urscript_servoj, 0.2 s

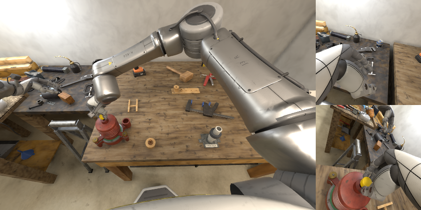R joints 104 17 -96 90 -109 40 -125, 501 220 221, 0 0 -100, 59 81 0, 19, tips 16 33 134, 25 68 136, 7 68 135, -11 47 60. L joints 41 81 -58 70 -50 25 -171, 717 510 241, 27 -58 -76, -91 -42 0, 31, tips 15 -27 134, 25 -74 135, 7 -74 135, -11 -44 71. Torso joints 893. Base. Camera 134 -6 688, 65 -9 -76, -14 -99 0
servoj([1.8120, 0.2965, -1.6717, 1.5760, -1.8991, 0.7001, -2.1739]) # right
rq_move(208) # right
set_thumb([0.016, 0.033, 0.134]) # right
set_index([0.025, 0.068, 0.136]) # right
set_middle([0.007, 0.068, 0.135]) # right
set_ring([-0.011, 0.047, 0.060]) # right
servoj([0.7237, 1.4089, -1.0060, 1.2146, -0.8739, 0.4400, -2.9851]) # left
rq_move(179) # left
set_thumb([0.015, -0.027, 0.134]) # left
set_index([0.025, -0.074, 0.135]) # left
set_middle([0.007, -0.074, 0.135]) # left
set_ring([-0.011, -0.044, 0.071]) # left
set_torso([0.893])
set_base([0.000, 0.000, 0.0000])

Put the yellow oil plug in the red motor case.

servoj([1.8003, 0.2924, -1.6741, 1.5865, -1.9518, 0.6929, -2.1317]) # right
rq_move(246) # right
set_thumb([0.014, 0.054, 0.127]) # right
set_index([0.023, 0.055, 0.131]) # right
set_middle([0.006, 0.059, 0.131]) # right
set_ring([-0.011, 0.046, 0.060]) # right
set_middle([0.008, -0.074, 0.136]) # left
set_ring([-0.011, -0.044, 0.070]) # left
set_base([0.000, 0.000, -0.0001])
